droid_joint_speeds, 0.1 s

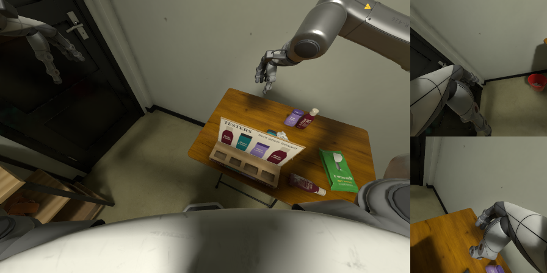R joints 63 76 -44 118 -113 81 -124, 568 -258 303, 0 -1 -100, 100 -1 0, 50, tips 13 17 134, 25 83 135, 6 83 135, -11 83 131. L joints 40 73 -6 127 71 -99 48, 565 386 400, 0 0 -100, -100 0 0, 104, tips 9 10 133, 25 -112 135, 6 -113 135, -11 -113 131. Torso joints 692. Base. Camera 125 -5 637, 54 -4 -84, -7 -100 0

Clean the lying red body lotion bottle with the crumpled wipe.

[-0.56, 0.41, -0.02, 0.11, -0.13, -0.61, -0.12, 0.68, 0.005, 0.026, 0.000, 0.000, 0.000, 0.000, 0.000, 0.000, 0.000, 0.000, 0.000, 0.000, 0.00, 0.00, 0.00, 0.00, 0.00, 0.00, 0.00, 0.00, 0.000, 0.000, 0.000, 0.000, 0.000, 0.000, 0.000, 0.000, 0.000, 0.000, 0.000, 0.000, 0.000, 0.000, 0.000, 0.00]
